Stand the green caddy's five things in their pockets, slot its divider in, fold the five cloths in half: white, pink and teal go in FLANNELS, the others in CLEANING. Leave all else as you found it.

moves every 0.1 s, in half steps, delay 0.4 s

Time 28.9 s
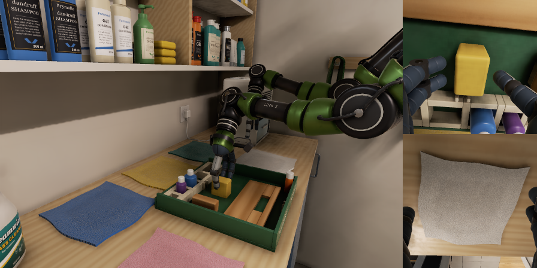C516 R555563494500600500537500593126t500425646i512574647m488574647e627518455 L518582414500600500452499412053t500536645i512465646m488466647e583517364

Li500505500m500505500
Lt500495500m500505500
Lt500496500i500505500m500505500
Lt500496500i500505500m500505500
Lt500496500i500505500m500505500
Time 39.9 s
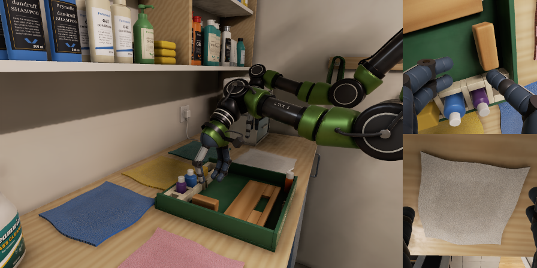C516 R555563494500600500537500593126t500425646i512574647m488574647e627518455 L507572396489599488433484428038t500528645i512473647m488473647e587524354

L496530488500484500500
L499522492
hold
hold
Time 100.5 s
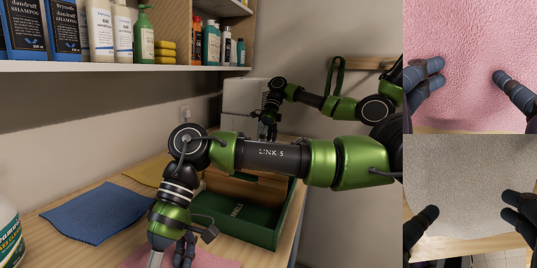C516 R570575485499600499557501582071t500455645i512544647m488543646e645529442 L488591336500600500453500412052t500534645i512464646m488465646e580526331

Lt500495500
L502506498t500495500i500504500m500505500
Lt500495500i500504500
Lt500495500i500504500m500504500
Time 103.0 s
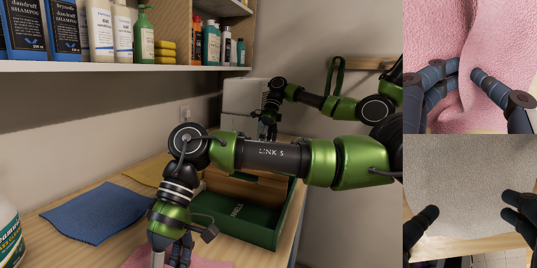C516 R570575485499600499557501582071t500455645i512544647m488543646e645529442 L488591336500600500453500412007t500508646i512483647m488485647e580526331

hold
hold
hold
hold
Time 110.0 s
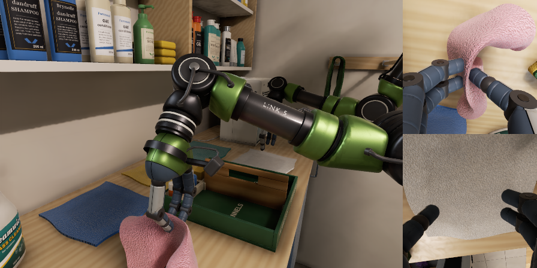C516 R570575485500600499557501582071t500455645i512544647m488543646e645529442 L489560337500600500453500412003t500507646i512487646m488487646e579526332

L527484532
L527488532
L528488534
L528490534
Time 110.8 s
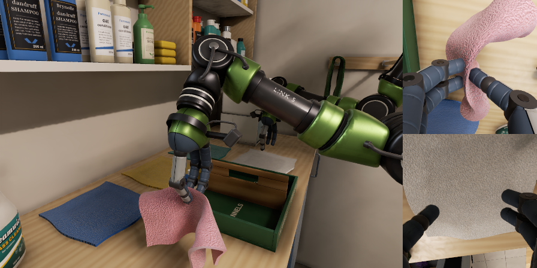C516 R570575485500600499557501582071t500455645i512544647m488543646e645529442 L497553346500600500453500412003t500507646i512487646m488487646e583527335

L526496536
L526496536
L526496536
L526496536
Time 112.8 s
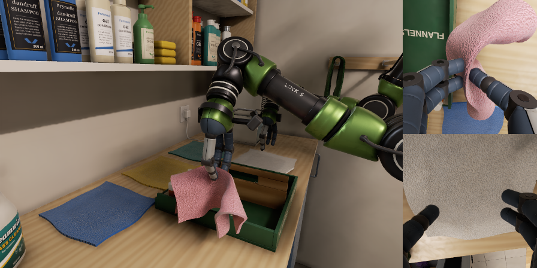C516 R570575485500600499557501582071t500455645i512544647m488543646e645529442 L509552364499600500452499412003t500507646i512487646m488487646e588528340

L502500498
L502506498502500500500
L502512498
L504518497504500497500
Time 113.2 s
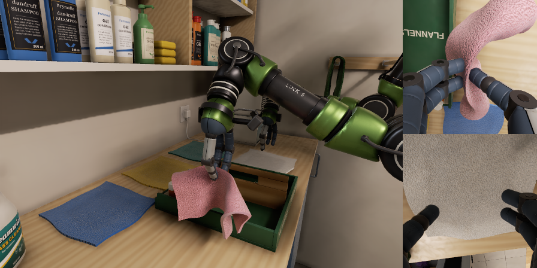C516 R570575485500600499557501582071t500455645i512544647m488543646e645529442 L509552364499600500452499412003t500507646i512487646m488487646e588528340

L504522499504500497500
L504526499506500497500
L504530499506500497500
L504532499508500497500
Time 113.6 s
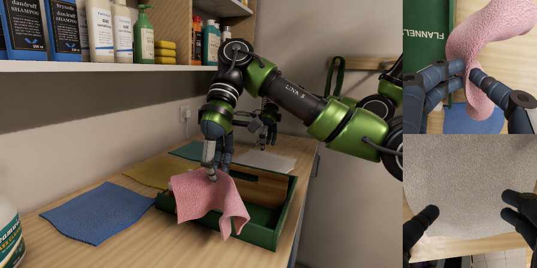C516 R570575485500600499557501582071t500455645i512544647m488543646e645529442 L509554364500600501452501412003t500507646i512487646m488487646e588528340

L507532503
L507530507506500497500
L510528513506500499500
L510526515506500497500
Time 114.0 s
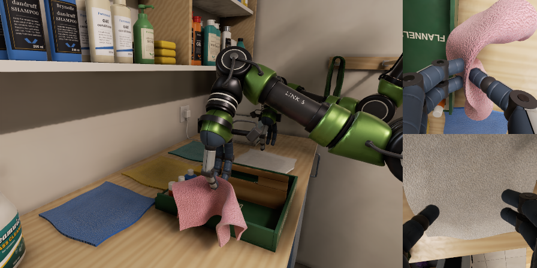C516 R570575485500600499557501582071t500455645i512544647m488543646e645529442 L509559365502600504452504412003t500507645i512487646m488487646e589529338

L513524518506500499500
L513522520506500497500
L513522520
L513520520504500497500
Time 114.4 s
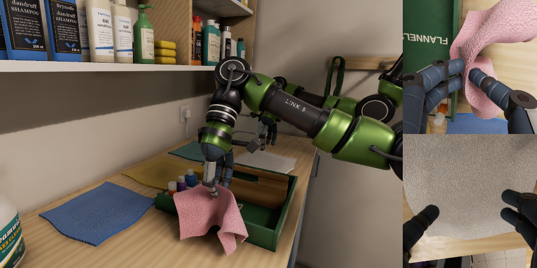C516 R570575485500600499557501582071t500455645i512544647m488543646e645529442 L511564366503600507452508412003t500507645i512487646m488487646e591529338

L514520522504500497500
L514520522506500499500
L514520522
L514518522504500499500
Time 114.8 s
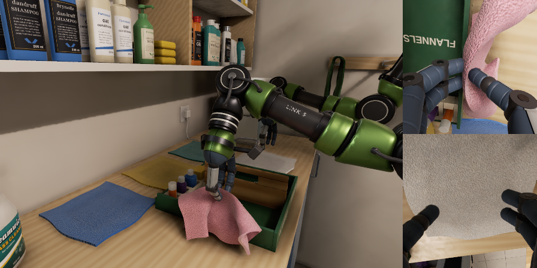C516 R570575485500600499557501582071t500455645i512544647m488543646e645529442 L513568370505599510452511413003t500507645i512487646m488487646e592530338

L514518524504500497500
L516516524504500497500
L516516526504500497500
L516514526
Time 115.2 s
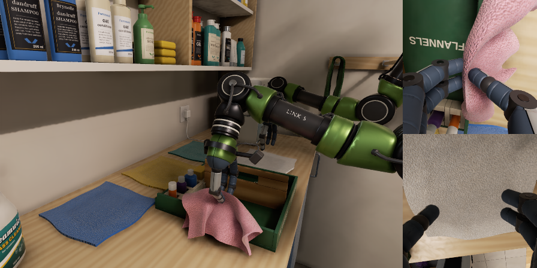C516 R570575485500600499557501582071t500455645i512544647m488543646e645529442 L515571374505599512453513413003t500507645i512487646m488487646e593530338

L514514524504500497500
L514512524
L514510522
L511506518502500500500
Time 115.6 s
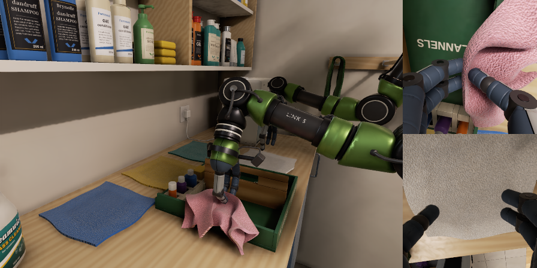C516 R570575485500600499557501582071t500455645i512544647m488543646e645529442 L517574379507599514453515413003t500507645i512487646m488487646e593530339

L508504513
hold
hold
hold
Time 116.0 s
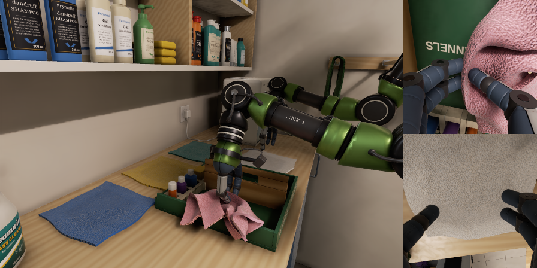C516 R570575485500600499557501582071t500455645i512544647m488543646e645529442 L519576383508599515453517413003t500507645i512487646m488487646e593530340

hold
hold
hold
hold
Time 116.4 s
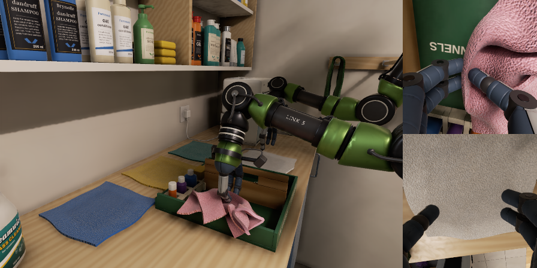C516 R570575485500600499557501582071t500455645i512544647m488543646e645529442 L520577384508599515453517413003t500507645i512487646m488487646e593530340

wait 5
L502500502
L505500505
L508500509
L508498511
L508498511
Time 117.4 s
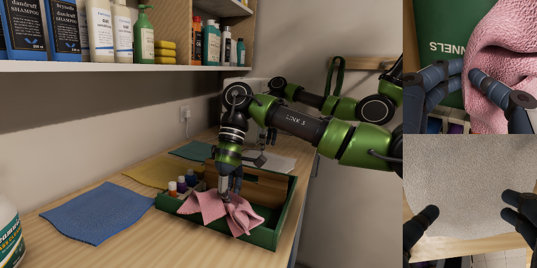C516 R570575485500600499557501582071t500455645i512544647m488543646e645529442 L520577384508599515453517413003t500507645i512487646m488487646e593530340

L508498511
L508500511
L508500511
L508500513
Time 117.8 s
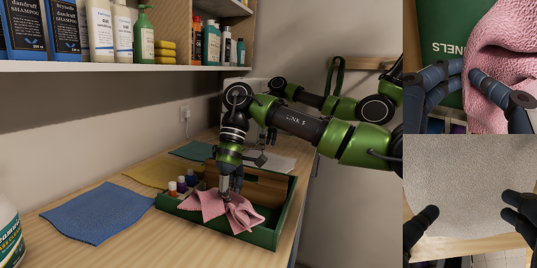C516 R570575485500600499557501582071t500455645i512544647m488543646e645529442 L520577385508599515453517413003t500507645i512487646m488487646e594530341

L508500513
L508502511
L508502511
L508502511
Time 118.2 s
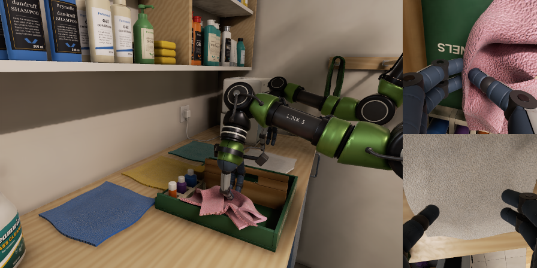C516 R570575485500600499557501582071t500455645i512544647m488543646e645529442 L522577387508599515453517413003t500507645i512487646m488487646e594530342

L508502511
L508504511
L508504511
L508504511
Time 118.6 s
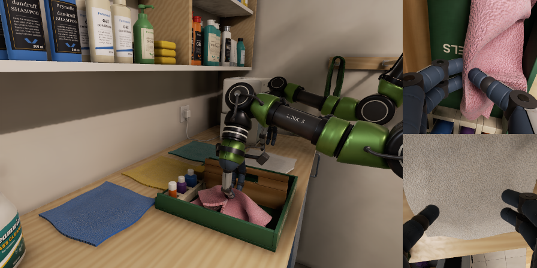C516 R570575485500600499557501582071t500455645i512544647m488543646e645529442 L523577390508599515453517413003t500507645i512487646m488487646e594529342

L508506509
L507508507
L505510507
L505510505
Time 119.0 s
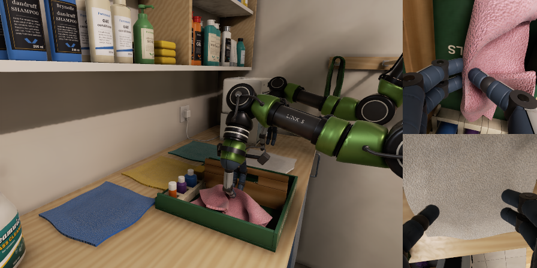C516 R570575485500600499557501582071t500455645i512544647m488543646e645529442 L524578392508599515453517413003t500507645i512487646m488487646e594529343

L505512505
L505512503
L504514501
L502514500
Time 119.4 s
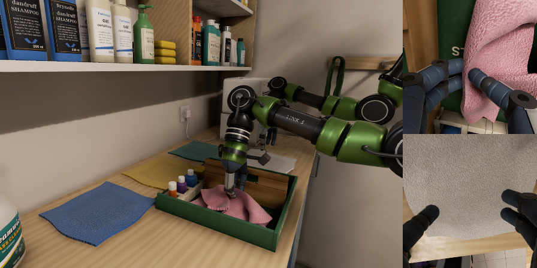C516 R570575485500600499557501582071t500455645i512544647m488543646e645529442 L525580393508599515453517413003t500507645i512487646m488487646e594529344

L502514500
L502512500
L502512500
L502514498
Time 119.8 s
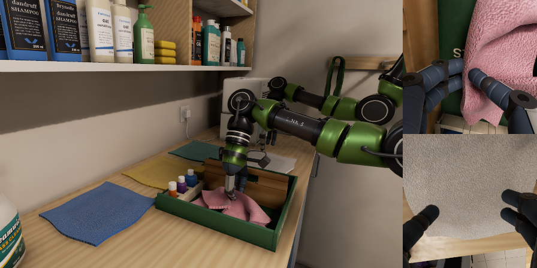C516 R570575485500600499557501582071t500455645i512544647m488543646e645529442 L525582394508599515453517413003t500507645i512487646m488487646e594529344

L502514498
L502512498
L500510498
L500508498
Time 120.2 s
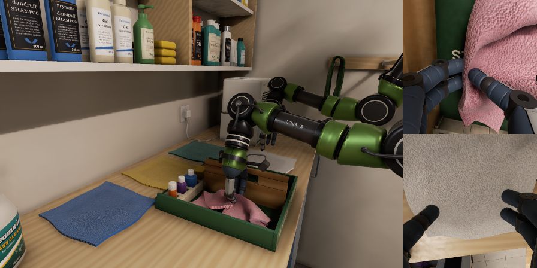C516 R570575485500600499557501582071t500455645i512544647m488543646e645529442 L525584394508599515453517413003t500507645i512487646m488487646e594529344

hold
hold
hold
hold
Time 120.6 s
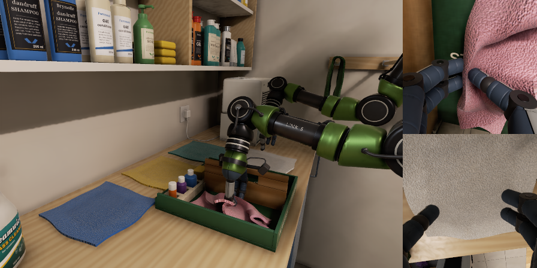C516 R570575485499600499557501582071t500455645i512544647m488543646e645529442 L525587395508598515453517413002t500507645i512487646m488487646e594529344

hold
L499498494t500490495i500506498m500508497
L499496492t500503499i500497500m500499500
Lt500519500i500487500m500488500
Lt500522501i500484501m500484501
Lt500525501i500486501m500485500
Lt500519500m500492500
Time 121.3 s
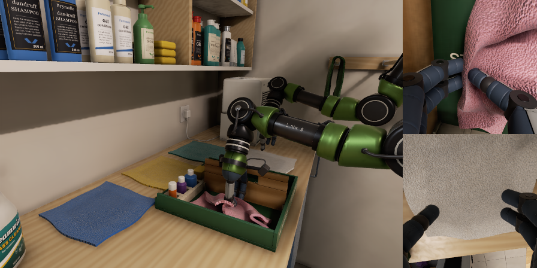C516 R570575485499600499557501582071t500455645i512544647m488543646e645529442 L525587394508598515453517413003t500507645i512486646m488486646e594529344

Lt500514499i500497500
Lt500510499
hold
Lt500503500
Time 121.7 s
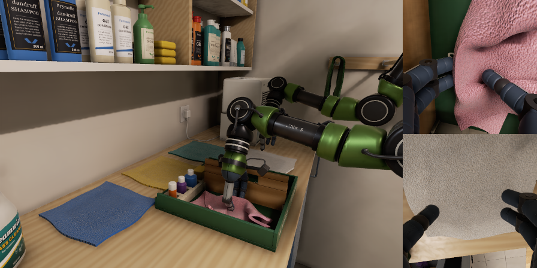C516 R570575485500600499557501582071t500455645i512544647m488543646e645529442 L525586394508598515453517413039t500528645i512472647m488472647e594529344

Lt500501501
Lt500500501
Lt500499502
Lt500498501
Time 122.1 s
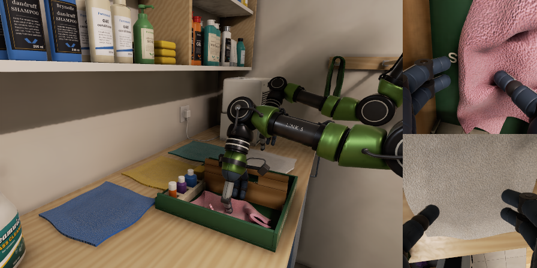C516 R570575485500600499557501582071t500455645i512544647m488543646e645529442 L525586394508599515453517413049t500536645i512470647m488470647e594529344

Lt500497501
Lt500497501
L502494500t500508500i500489500m500489500
L502482500502500498500t500514500i500486500m500486500
L502468498504500497500t500515499
L499452494506500497500t500513499
L498442490508500497500t500502499
L496434486507500495500t500497500
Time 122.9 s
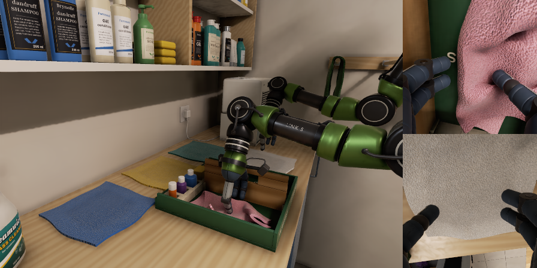C516 R570575485500600499557501582071t500455645i512544647m488543646e645529442 L525586394508599515453517413054t500537646i512466647m488466647e594529344

L495432483511500492500t500495500
L494430477517500491500
L493434469522500488500t500498500
L494438461524500488500
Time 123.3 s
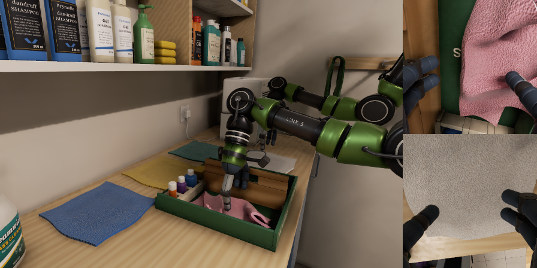C516 R570575485500600499557501582071t500455645i512544647m488543646e645529442 L525578393509598518453521414076t500550645i512457647m488457647e594529343

L492444453524500486500
L489450447524500486500
L489458441524500486500
L486468437522500488500
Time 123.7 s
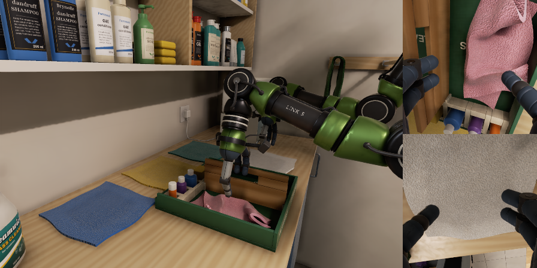C516 R570575485500600499557501582071t500455645i512544647m488543646e645529442 L523567390515595528455531417072t500546645i512456647m488457647e592529340

L486476435521500491500
L486484437517500493500
L489490447513500494500
L493494457509500494500
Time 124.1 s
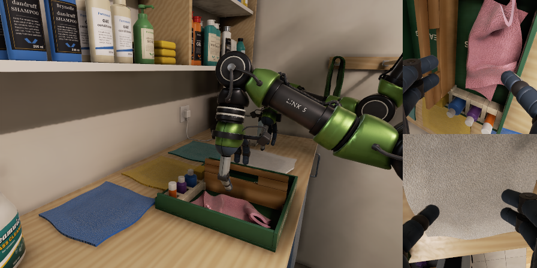C516 R570575485500600499557501582071t500455645i512544647m488543646e645529442 L521558380523588542458548423072t500545645i512456647m488457647e590530336

L495496470508500497500
L497498484
hold
hold
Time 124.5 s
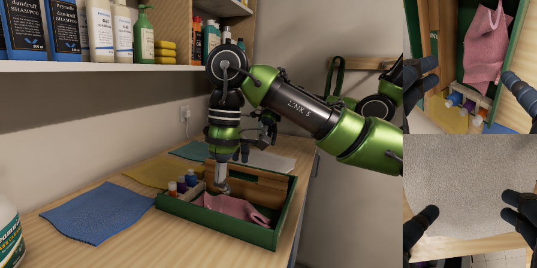C516 R570575485500600499557501582071t500455645i512544647m488543646e645529442 L519556371526583549460556427072t500545645i512456647m488457647e589530332

hold
hold
L500498502496506503500t500496500i500504500m500504500
L499498506492512503500t500488500i500512500m500512500
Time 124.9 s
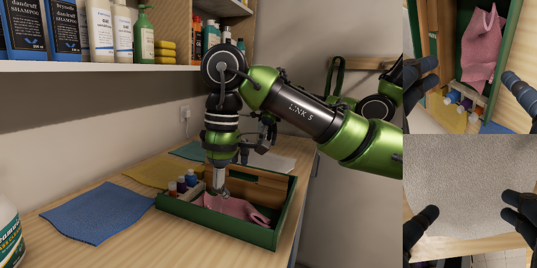C516 R570575485500600499557501582071t500455645i512544647m488543646e645529442 L519556369527581551461558429072t500545645i512456647m488457647e589530331

L496500511491522508500t500488500i500512500m500512500
L494504515489526510500t500497500i500502500m500502500
L493508517488532514500t500493499i500505499m500505499
L491512518484534515500t500498500i500502500m500501500
L489512518484536517500t500493499i500506499m500506499
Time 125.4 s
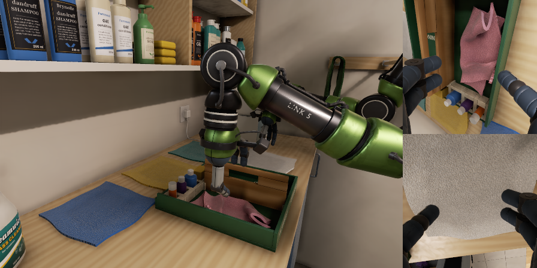C516 R570575485500600499557501582071t500455645i512544647m488543646e645529442 L518556370529584546454554430052t500535645i512466647m488466647e588529332

L489514518484536517500t500499500i500502500m500502500
L489514520484536517500t500496500i500503500m500503500
L491516520484536515500t500502501i500499501m500499501
L489516520484536517500
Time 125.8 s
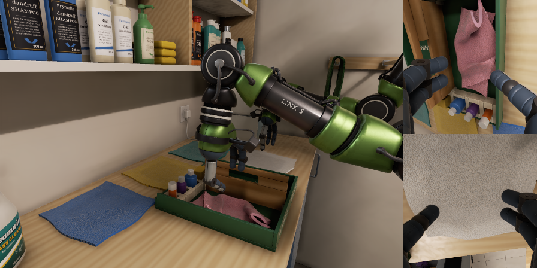C516 R570575485500600499557501582071t500455645i512544647m488543646e645529442 L516558373529590533436544437045t500531645i512469646m488469646e587529335

L491516518486534516500i500499500m500499500
L491518518486534516500t500501500
L491518518488536516500
L489518520493538517500
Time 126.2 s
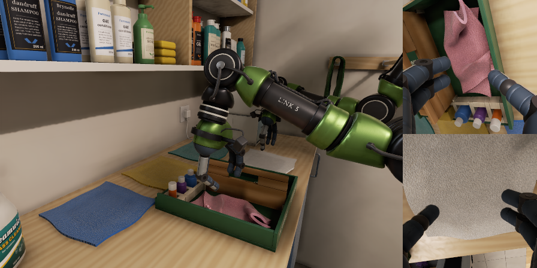C516 R570575485500600499557501582071t500455645i512544647m488543646e645529442 L514561376527594520422534447045t500531646i512469647m488469647e587528338

L489518520495538517500
L487518520497538517500
L487520520499538516500
L487522520499538518500
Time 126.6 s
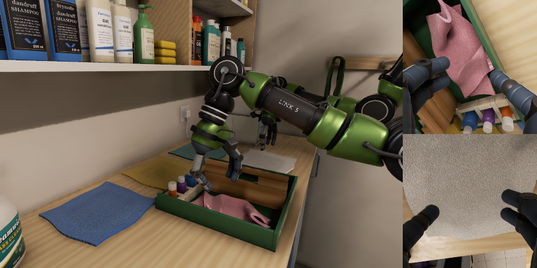C516 R570575485500600499557501582071t500455645i512544647m488543646e645529442 L512564379521597508410522463046t500532646i512469647m488469646e589529339

L489524518499538518500
L492528515499538518500
L494530511499536516500
L497536507498532514500
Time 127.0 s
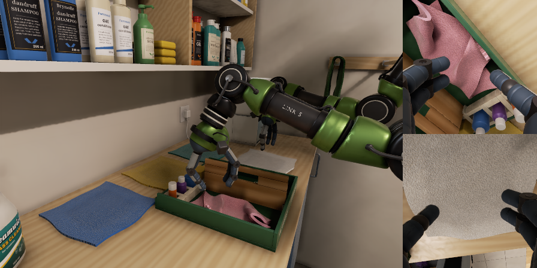C516 R570575485500600499557501582071t500455645i512544647m488543646e645529442 L509567382513599503402513483046t500532646i512469646m488469646e591529339

L499538504498526512500
L500538500499516508500
L502534498
L502522498
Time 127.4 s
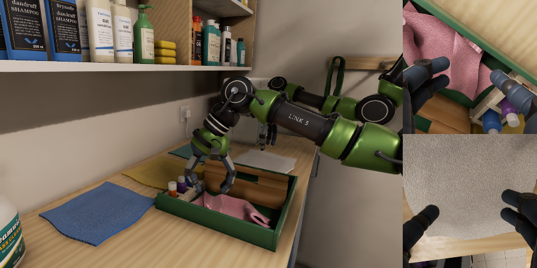C516 R570575485500600499557501582071t500455645i512544647m488543646e645529442 L508573385503600500400503505046t500532646i512469646m488469646e595531337

hold
hold
hold
hold
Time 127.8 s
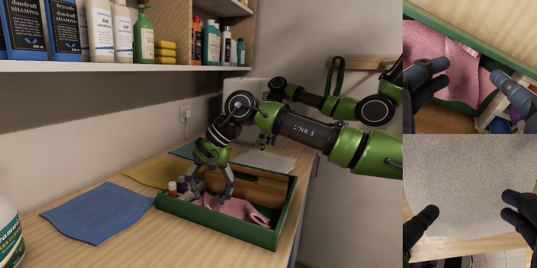C516 R570575485500600499557501582071t500455645i512544647m488543646e645529442 L508579385500600499401500512046t500532646i512469646m488469646e597532336

L502500500
L500504500
L500508498
L500510498
L502512498
L502514498
L502514498
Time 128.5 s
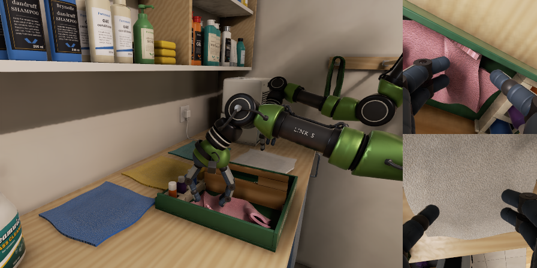C516 R570575485500600499557501582071t500455645i512544647m488543646e645529442 L507580385500600499401500512046t500532646i512469646m488469646e597532336

L500512498
L500512498
L500514498
L500514498502502500500
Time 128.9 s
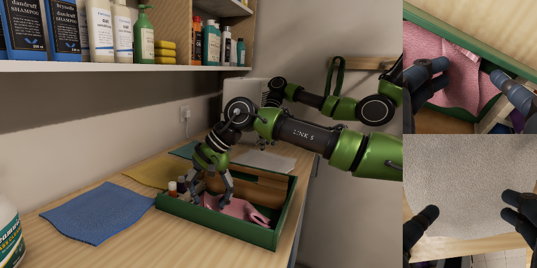C516 R570575485500600499557501582071t500455645i512544647m488543646e645529442 L507582385500600499401500512046t500532646i512469646m488469646e597532336

L500516500
L502498500500500500500m500499501
hold
Lm500496502
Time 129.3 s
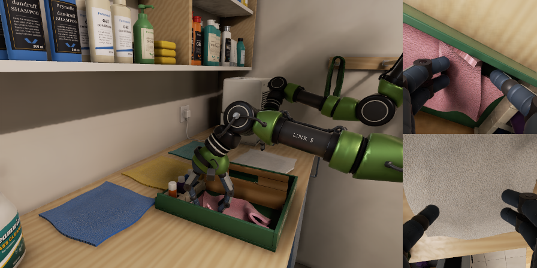C516 R570575485500600499557501582071t500455645i512544647m488543646e645529442 L507584385500600499401500512046t500532646i512469646m488470646e597532336

hold
Lm500496501
hold
hold
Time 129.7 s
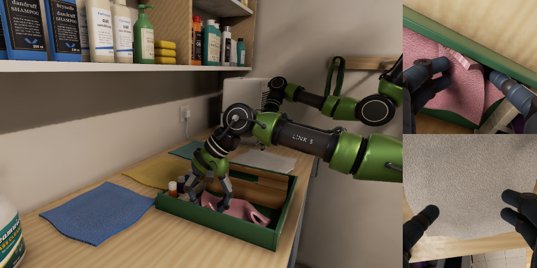C516 R570575485500600499557501582071t500455645i512544647m488543646e645529442 L507584385500600499401500512044t500532645i512469646m488471646e597532336

Lm500497501
Lm500497501
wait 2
L502500498502500502500t500495500i500505500m500504500
Lm500505500
